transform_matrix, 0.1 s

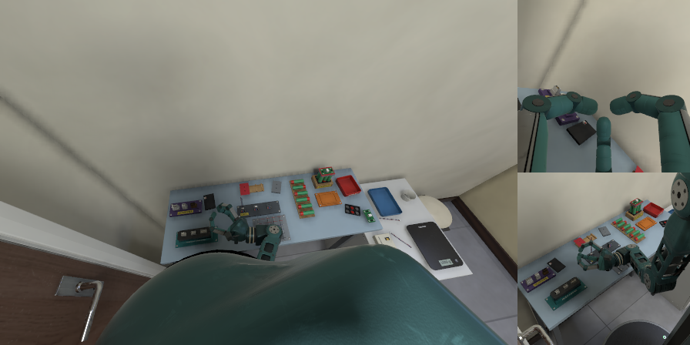R 435 -79 139, 95 26 15, 26 -97 6, 19, tips 0 -17 136, 15 9 136, -15 9 137. Base. Head -35 55. Camera 89 -41 824, 47 -33 -82, -57 -82 0
matrix: -0.162 0.255 0.953 0.435 0.015 -0.965 0.261 -0.079 0.987 0.056 0.153 0.139; gripper: 0.019; thumb: 0.000 -0.017 0.136; index: 0.015 0.009 0.136; middle: -0.015 0.009 0.137
base: 0.000 0.000 0.000
head: -0.610 0.960

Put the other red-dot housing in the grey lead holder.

matrix: -0.194 0.326 0.925 0.440 0.144 -0.924 0.356 -0.068 0.970 0.202 0.132 0.140; gripper: 0.018; middle: -0.016 0.009 0.137
